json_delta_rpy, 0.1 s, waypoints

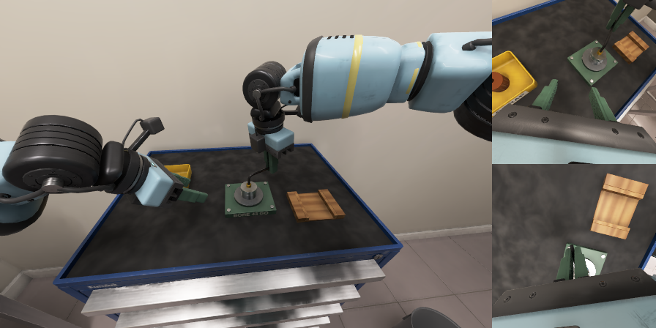R 555 -116 86, 7 -16 -98, -90 -44 1, 5. L 484 82 92, 43 -52 -74, -77 -64 0, 60. Base. Head -6 35. Camera 207 -9 350, 81 -9 -58, -11 -99 0

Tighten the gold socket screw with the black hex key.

{"right": {"position": {"x": 0.4, "y": -0.8, "z": -0.7}, "rotation": {"roll": -0.1, "pitch": -0.3, "yaw": -0.2}, "grip": 0.22}, "left": {"position": {"x": 0.1, "y": -0.9, "z": 0.0}, "rotation": {"roll": 0.1, "pitch": -0.2, "yaw": 0.2}}, "base": {"forward": 0.3, "left": -0.4, "turn_left": 0.0}, "head": {"pan": 0.2, "tilt": 0.0}}
